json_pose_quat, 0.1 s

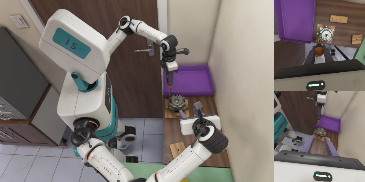R 505 -183 323, -1 77 -64, 100 0 0, 50. L 481 104 233, 0 0 -100, 10 -99 -1, 30. Base. Camera 347 -581 970, -6 66 -75, 99 -8 -15
{"right": {"position": [0.505, -0.183, 0.323], "rotation": [0.304, -0.638, -0.640, -0.300], "gripper": 0.050}, "left": {"position": [0.481, 0.104, 0.233], "rotation": [0.002, -0.999, -0.050, 0.001], "gripper": 0.030}, "base": [0.000, 0.000, 0.000]}

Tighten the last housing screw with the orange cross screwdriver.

{"right": {"rotation": [0.304, -0.639, -0.640, -0.300]}, "left": {"position": [0.481, 0.104, 0.227], "rotation": [0.002, -1.000, -0.011, 0.001], "gripper": 0.000}}
